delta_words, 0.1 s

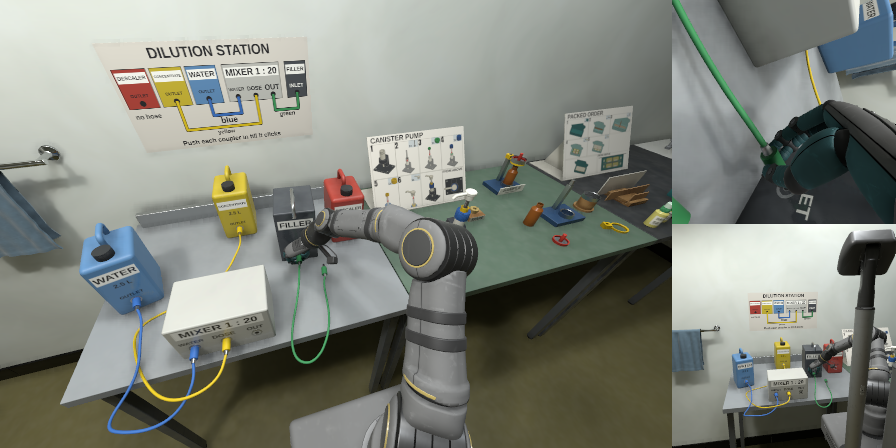R -116 608 538, -1 92 38, -99 5 -16, 12, tips 13 25 104, 20 50 106, 6 50 105. Base. Camera 658, 0 65 76, 100 0 0

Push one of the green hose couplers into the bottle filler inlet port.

R right 1 up 1 away 10 tipaway 0 close 12t502513496i499492498m499494498
